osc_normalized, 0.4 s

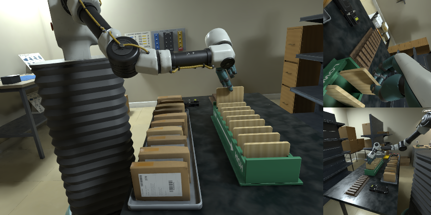R 513 -400 892, 39 -14 -91, 43 90 4, 3, tips 15 38 124, 24 56 125, 6 56 125, -10 43 56, -22 42 51. Base. Camera -19 -1054 1093, 32 89 -31, 93 -36 -9

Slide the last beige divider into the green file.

[0.001, 0.001, -0.059, 0.004, -0.001, 0.000, 1.00, 0.000, 0.000, 0.000, 0.000, 0.000, 0.000, 0.000, 0.000, 0.000, 0.000, 0.000, 0.000, 0.000, 0.000, 0.000, 0.000, 0.000, 0.000]
